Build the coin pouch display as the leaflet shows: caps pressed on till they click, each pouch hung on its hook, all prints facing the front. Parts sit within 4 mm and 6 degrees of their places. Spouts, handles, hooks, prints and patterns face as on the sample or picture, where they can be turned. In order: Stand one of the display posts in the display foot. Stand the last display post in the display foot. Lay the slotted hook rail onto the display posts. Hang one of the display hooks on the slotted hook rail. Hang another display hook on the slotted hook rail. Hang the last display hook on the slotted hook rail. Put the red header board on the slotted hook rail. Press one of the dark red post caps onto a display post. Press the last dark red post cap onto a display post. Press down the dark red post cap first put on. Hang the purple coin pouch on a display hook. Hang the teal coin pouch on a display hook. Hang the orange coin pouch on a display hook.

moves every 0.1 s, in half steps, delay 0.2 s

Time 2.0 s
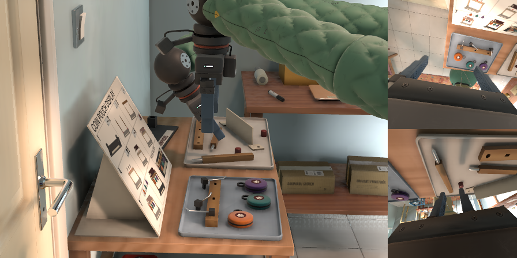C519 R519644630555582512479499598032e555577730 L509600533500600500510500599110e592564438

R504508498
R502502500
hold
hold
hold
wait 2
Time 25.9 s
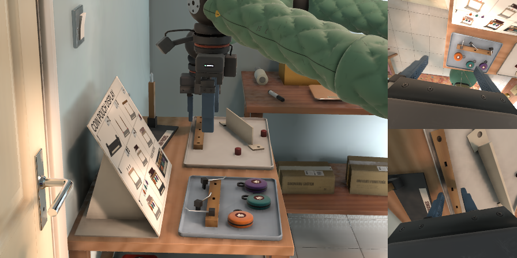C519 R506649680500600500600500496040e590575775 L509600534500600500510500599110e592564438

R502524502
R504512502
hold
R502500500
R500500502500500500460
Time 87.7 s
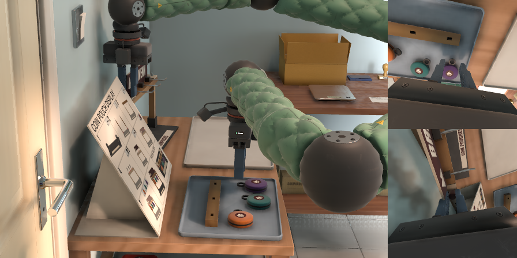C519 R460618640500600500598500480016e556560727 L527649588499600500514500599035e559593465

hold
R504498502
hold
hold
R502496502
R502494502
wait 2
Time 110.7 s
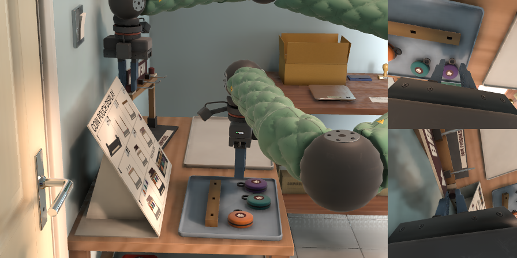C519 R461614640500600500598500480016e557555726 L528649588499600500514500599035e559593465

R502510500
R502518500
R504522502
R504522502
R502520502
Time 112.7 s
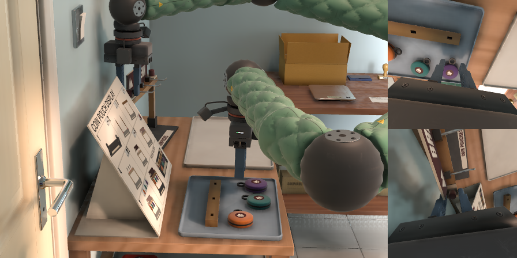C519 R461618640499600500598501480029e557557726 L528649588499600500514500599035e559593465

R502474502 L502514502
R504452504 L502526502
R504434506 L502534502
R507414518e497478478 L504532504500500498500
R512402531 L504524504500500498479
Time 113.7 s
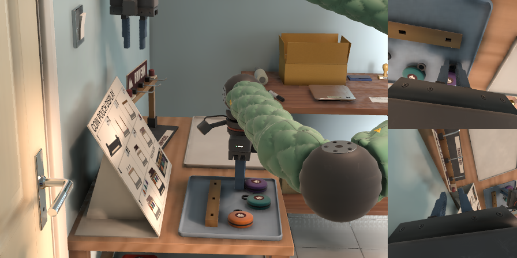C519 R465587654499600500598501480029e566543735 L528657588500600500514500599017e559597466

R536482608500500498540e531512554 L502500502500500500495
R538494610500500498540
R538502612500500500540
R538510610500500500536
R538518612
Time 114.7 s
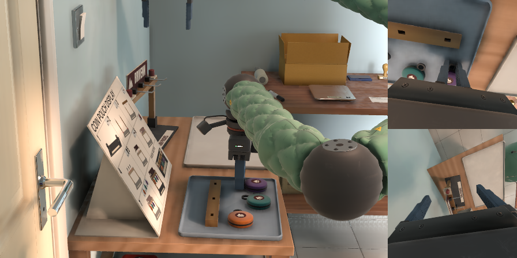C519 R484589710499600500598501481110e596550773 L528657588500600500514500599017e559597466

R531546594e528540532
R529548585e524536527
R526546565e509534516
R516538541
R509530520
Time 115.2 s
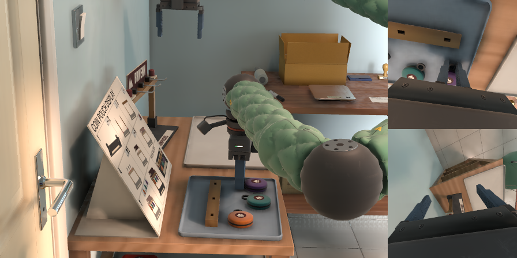C519 R491601732499600500598500481110e609558785 L528657588500600500514500599017e559597466

R504514504
hold
R502498498
hold
hold
hold
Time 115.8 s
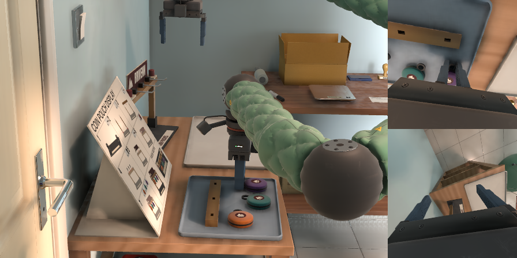C519 R492605735500600500598500480110e611560787 L528657588500600500514500599017e559597466

R502498496
R502498494
hold
hold
hold
L502490498
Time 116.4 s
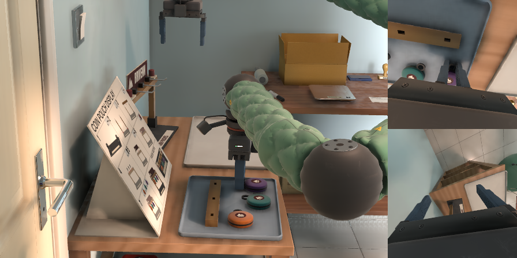C519 R492605735500600500598500481110e611560786 L528657588500600500514500599017e559597466

L502480500500500502500
L498466508502500506500
L493456520503500510500
L484450539505502520500e474482532
L477454553506502528500
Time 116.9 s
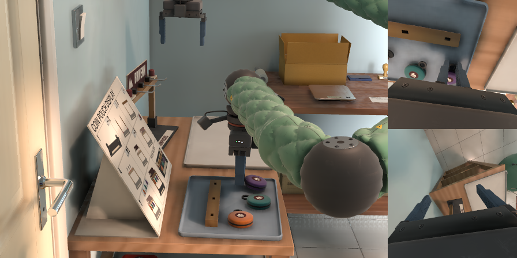C519 R492605735500600500598500481110e611560786 L527652589498600500514500599017e558595467

L471458562506502534500
L470462568506502536500
L470464572508502538500
L470466572508500538500
L470468572508500538500e463500560
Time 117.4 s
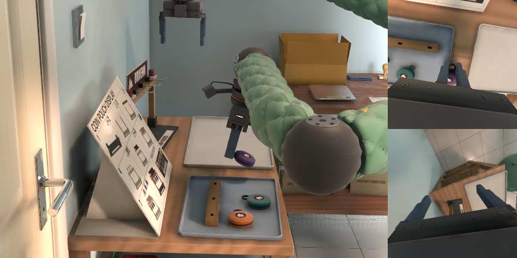C519 R492605735500600500598500480110e611560786 L520641605472596505516499599017e550590478

L468468574508502538500e464500564
Re471510484 L468468574508502538500e464500566
Re471514484 L470474572506502538500e466508566
L468468574506502538500e468504570
Re469508484 L468470574508502538500e470510572
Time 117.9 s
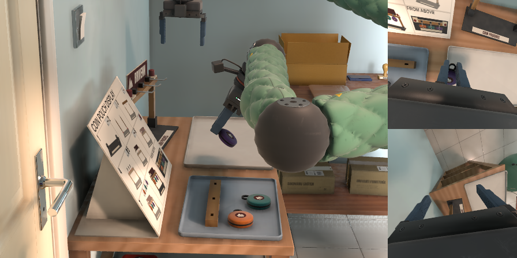C519 R492605735500600500598500480110e611560786 L512633624443581512517498598017e542587493

Re469508484 L468472574508502538500e470512572
Re471506484 L470474572506500538500e474514572
Re471506484 L470472574506500538500e474514576
Re471506484 L470474574506502538500e478514573
Re471504484 L468474574506502538500e480514573
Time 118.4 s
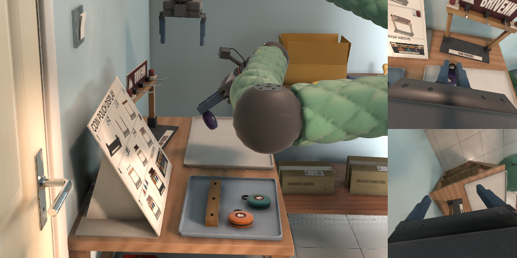C519 R492605735500600500598500481110e611560786 L504626643420557516519498598017e535587511

Re471504484 L468474574506502538500e482516575
Re471504484 L468474572508500538500e484516577
Re471504484 L468478570506500538500e486516575
Re471504484 L466478570506500538500e488516577
Re471504484 L466480566506502536500e490518573
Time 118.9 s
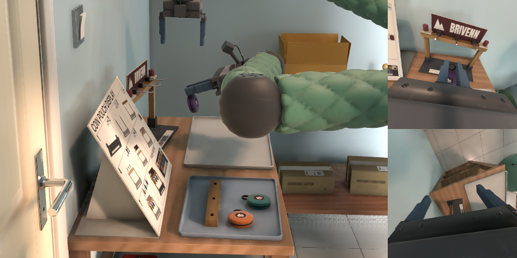C519 R492605735500600500598500480110e611559786 L495619663406527519520499598017e530587530

Re471514486 L465484558506502530500e494520566
Re471514486 L467492548503500524500e495522556
L470498534503500514500e498520542
Re471510486 L477502517
L488500505
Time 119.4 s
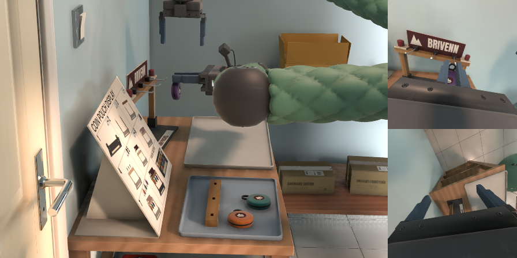C519 R492605735500600500598500481110e611558786 L486616678402501520520500598017e529588545

L498504498500500500500
hold
hold
hold
hold
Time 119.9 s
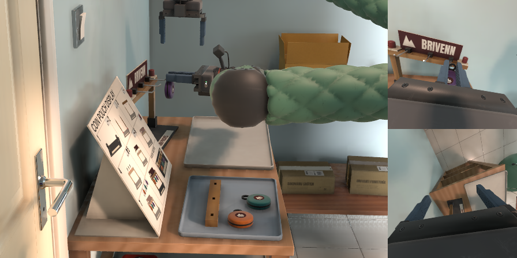C519 R492605735500600500598500480110e611559786 L483616680402500520520500598017e529589545

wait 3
L504500496
hold
hold
L502498500
Le499508510
Re471508484 L496500500502500502500
L490502501502500504500
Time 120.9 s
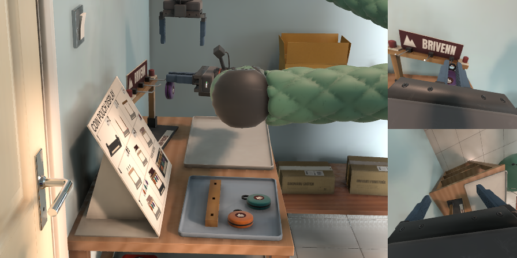C519 R492605735500600500598500481110e611560786 L483616680402500520520500598017e529589545

L486502501504500504500
L484514499502500502500
L480508501
L478504503
L486506503
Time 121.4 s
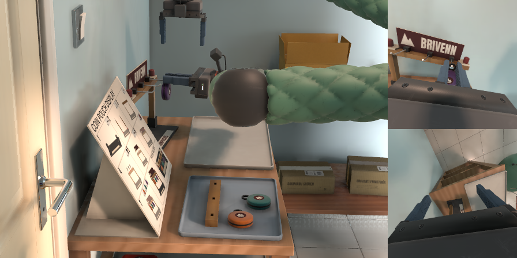C519 R492605735500600500598500481110e611559786 L480618680402498520520499598017e529590546

L494508500
L498506498
hold
hold
hold
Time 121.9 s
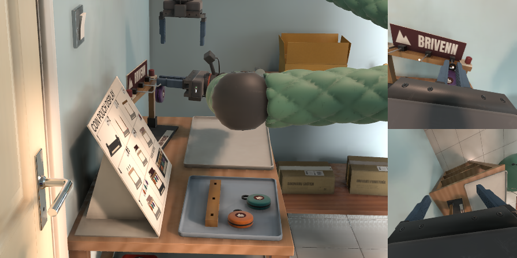C519 R492605735500600500598500481110e611559786 L476619681402498520520499598017e529591546

L502498498500500500520
hold
hold
hold
hold
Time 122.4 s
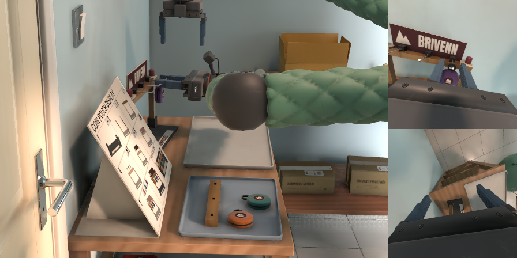C519 R492605735500600500598500481110e611559786 L476619681402498520520499598037e529591546

hold
L512500497
L524500495
L541500490e500512504
L553502483500500498500e500508498
Re469508484 L558506467495500490500
L555510449491500482500
L550510433487500475500
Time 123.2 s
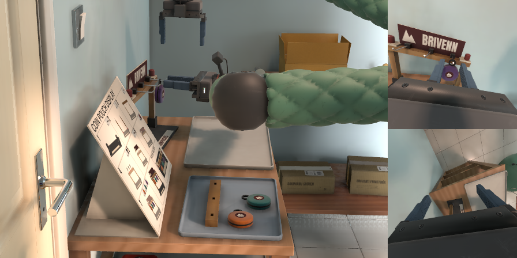C519 R492605735500600500598500481110e611560786 L485620678402499520520499598037e529590543

L548522423482500469500
Re473510485 L540518422482502467500e510496427
L538518422482502467500e512490429
L536518420482504467500e514492425
Re473506485 L536518420484504467500e518492423
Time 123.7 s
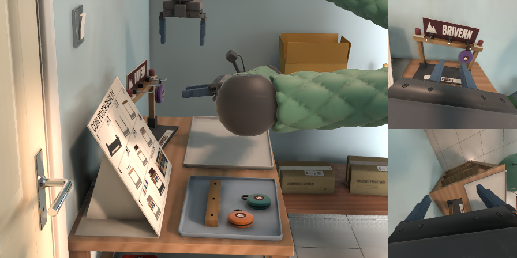C519 R492605735500600500598500481110e611560786 L497624660405526520522507597037e531586525

Re473506485 L535518416484504467500e522490421
L535520416482504467500e524494423
L533520414482506465500e528492422
L531518418484506465500e530490422
L533518416484506465500e532488422
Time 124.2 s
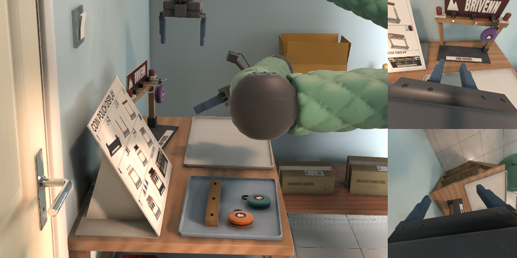C519 R492605735500600500598500481110e611560786 L505629639418554517530515594037e537582504

L535522414484508465500e534500428
L531518416486508467500e536494428
L533522414486508465500
L533522414486508465500
L531518418488510467500
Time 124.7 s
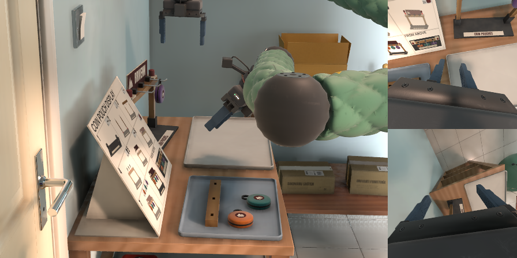C519 R492605735500600500598500481110e611560786 L513634617439578513541517590037e547577483

L531520416488510467500
L531520416488510465500e539504444
L533520416488510465500
L533520414490510465500
L531522416490510465500
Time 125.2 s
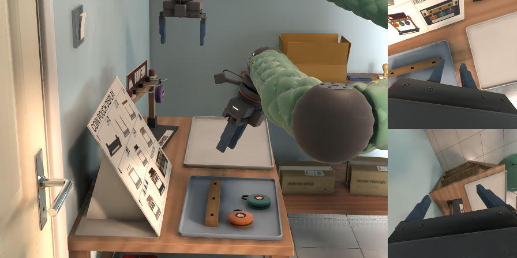C519 R492605735500600500598500481110e611559786 L521640596467594507553512584037e560576466

L529524416490510466500
L526526426492510470500e526518470
L523526439495508476500e519514481
L516524457497504484500
L511520473498502494500
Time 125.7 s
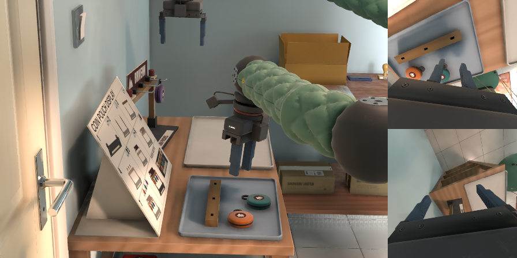C519 R492605735500600500598500480110e611559786 L528645576495600502563502578037e570579454

L505512488
hold
hold
hold
hold
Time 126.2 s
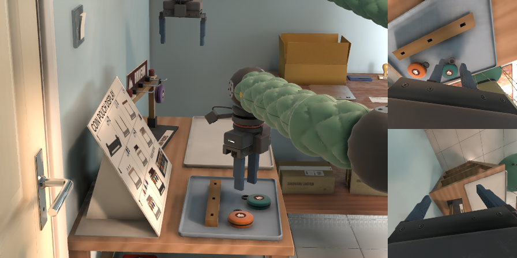C519 R492605735500600500598500481110e611559786 L530649571499600500564500577037e572580452

L502508498
L500516498
L500528498500500498500
L500534500
L502532498
L502526498500498500500
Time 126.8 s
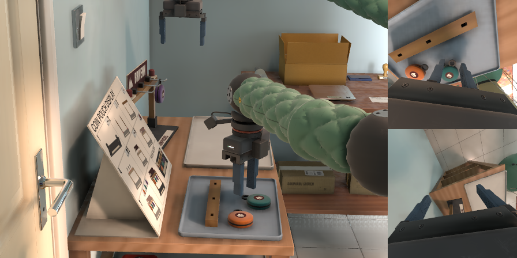C519 R492605735500600500598500481110e611559786 L529654571500600500564500577037e572582452

hold
L502504500
hold
L502500500500500500477
hold
hold
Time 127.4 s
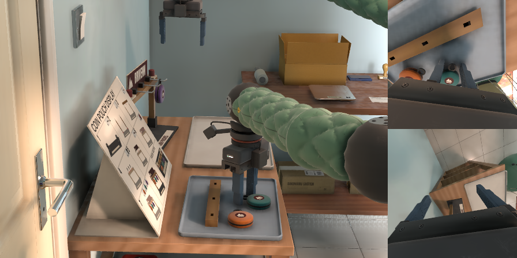C519 R492605735500600500598500481110e611559786 L529657571501600500564500577037e571584452

hold
L502500500500500500496
hold
L502500500500500502495
hold
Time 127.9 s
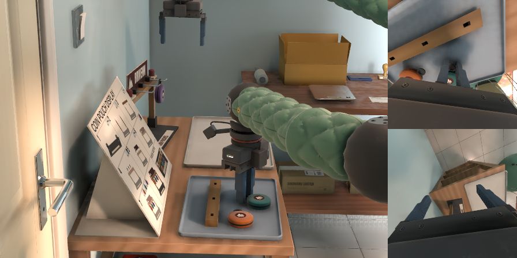C519 R492605735500600500598500481110e611559786 L529657571501600500564500577017e571584452

L502500498
hold
hold
L502490500
L500478502
L497464510502500504500
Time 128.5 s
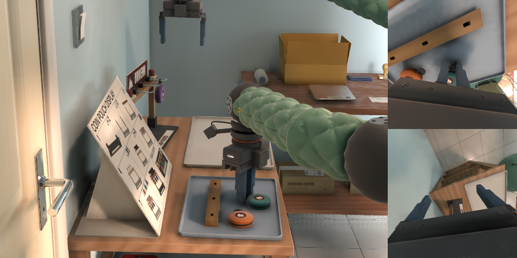C519 R492605735500600500598500481110e611559786 L529657571500600500564500577017e572584452

L491456523503498510500e479484519
L482452541505494520500
L473454556506490530500
L468458566508488536500
L468462570510488535500
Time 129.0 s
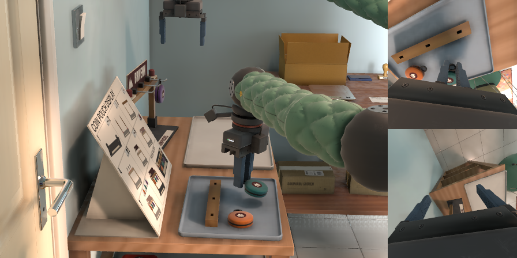C519 R492605735500600500598500480110e611560786 L526647577490599502561504579017e568579456

L466464572512490535500e453498553
L466468572512490535500e453500553
L466468572512490537500e451500561
L464470574512490537500
L464470572514490535500
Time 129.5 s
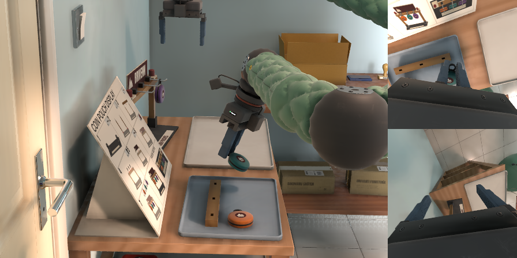C519 R492605735500600500598500481110e611560786 L517638596459591508549514586017e558576468

L464470574514490535500
L466472574516492535500
L466472574516492535500e456522571
L466474572516492535500e458522570
L466472572516492537500e460524572
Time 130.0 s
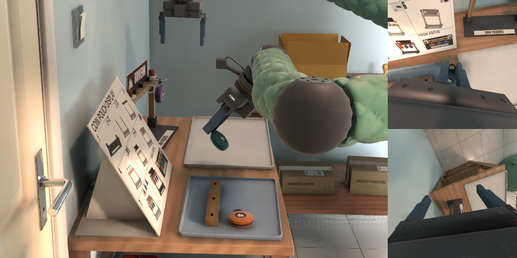C519 R492605735500600500598500481110e611560786 L508630615433573514537517591017e547578483

L466474572516494535500e462532572
L466474572516494535500e464536574
L464472574518494537500e464536576
Re471514484 L466480572518496535500e468540574
L462474572518496535500e472534574
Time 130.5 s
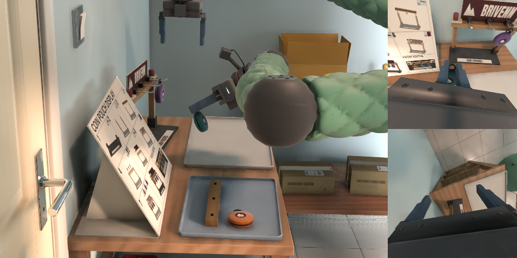C519 R492605735500600500598500481110e611559786 L498623634413546517526513596017e538583502

Re471516484 L464480570518498535500e476540575
Re471502484 L462474570518498535500e478538575
L464478568518498535500e480538577
L463488560516500529500e486538567
Re471508486 L463494550511500523500e489534557
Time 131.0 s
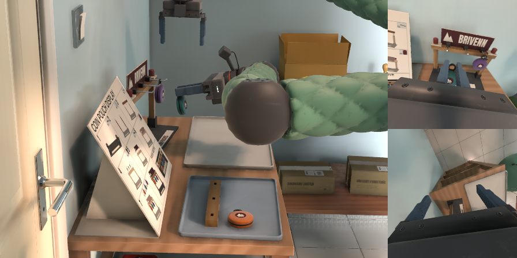C519 R492605735500600500598500481110e611559786 L488617654403515520520504598017e532589520

L468496532507500514500
L479506515
L488500505502500502500
hold
hold
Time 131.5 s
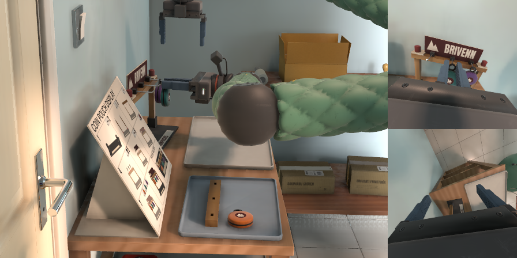C519 R492605735500600500598500481110e611559786 L480616663402500520520500598017e531592528

hold
hold
L496500500498502502500
L490502503
L484504503498500502500
L482508503e497510518
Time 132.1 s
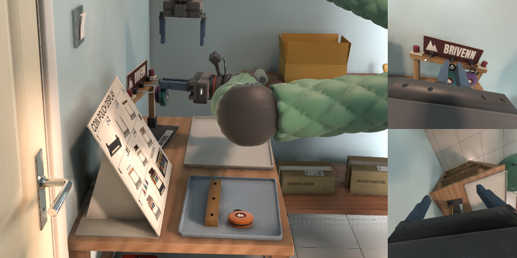C519 R492605735500600500598500480110e611559786 L479616664402499520520500598017e531592528

L478508501
L480506503
L486506501
L494508500
L498506498
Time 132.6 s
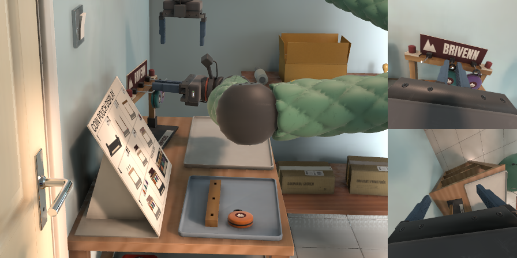C519 R492605735500600500598500480110e611560786 L474618665402498520520501598017e531593530

hold
hold
hold
L504500500500500500520
hold
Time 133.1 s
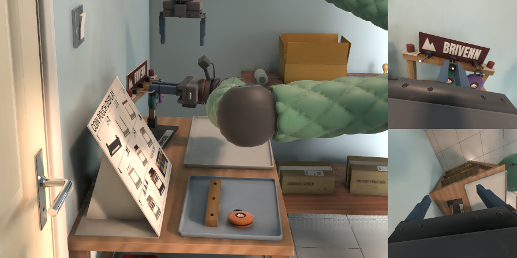C519 R492605735500600500598500481110e611560786 L473619665402498520520501598017e531593530

hold
L502498498
hold
hold
hold
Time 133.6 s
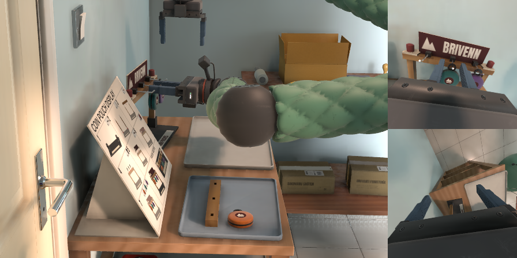C519 R492605735500600500598500481110e611560786 L473619665402498520520501598037e531593530

hold
L512500497
L524500493
L541500488e502514496
L555502481498500498500e502506494
L558506467490500493500e505500476
L553512449481500485500e508496460
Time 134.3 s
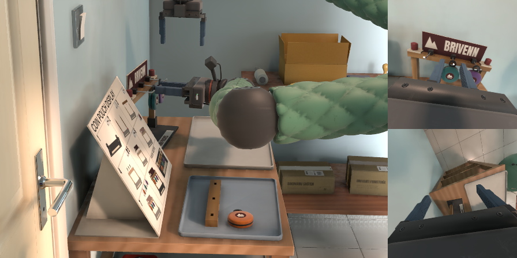C519 R492605735500600500598500481110e611559786 L480619663402499520520501598037e531593528

L543510440477502479500e509478449
Re471516484 L540516434473502475500e513472443
Re469508484 L534514432470504474500e515470443
Re471502486 L532512430470504474500e517466441
L532520428470506474500e521474439
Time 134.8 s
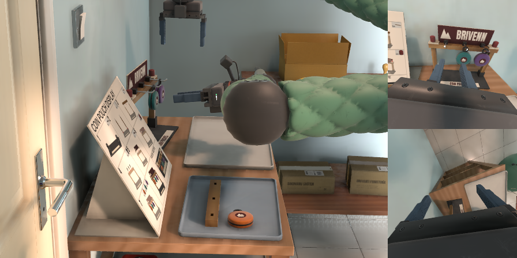C519 R492605735500600500598500480110e611559786 L491623648404520520524518595037e534585514

L530518430473508475500e523472441
L528516430473508475500e525470439
Re473500483 L528516428472510473500e525468443
L530518428472512471500e529476442
L528514428474512473500e531474442
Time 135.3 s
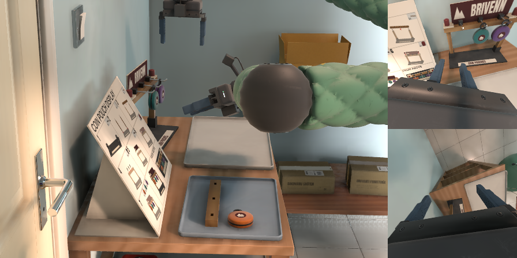C519 R492605735500600500598500480110e611560786 L498628630413546518537535586037e541574497

L528518428474512473500e531478446
L528518426474514473500e535478444
L526514428476516473500e535482448
L528518426476516473500e537482444
L528516426478518473500e537484450
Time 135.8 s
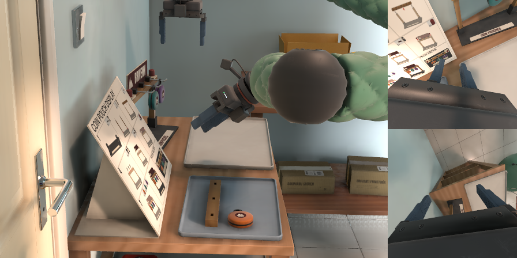C519 R492605735500600500598500480110e611560786 L505632611428568515556543571037e551566480

L528518426478518471500
L526516428480518471500
R502500498 L528518426480520471500
L528518424482522473500
L528518424482522473500e532500466
